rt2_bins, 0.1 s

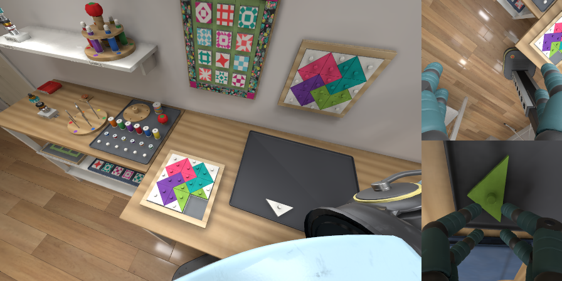R 50 -532 54, -13 -19 -97, 82 -57 0, 21, tips 19 -19 131, 19 19 131, -19 18 131, -19 -18 131. L 472 390 553, 0 0 -100, 0 -100 0, 112, tips 19 66 131, 19 -66 131, -19 -66 131, -19 66 131. Base. Head -21 52. Camera 122 -28 683, 57 -22 -79, -36 -93 0

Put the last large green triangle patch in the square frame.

0 128 128 124 128 128 128 205 128 128 128 128 128 128 128 128 128 128 128 128 128 128 128 128 128 128 0 128 128 128 128 128 128 128 128 128 128 128 128 128 128 128 128 128
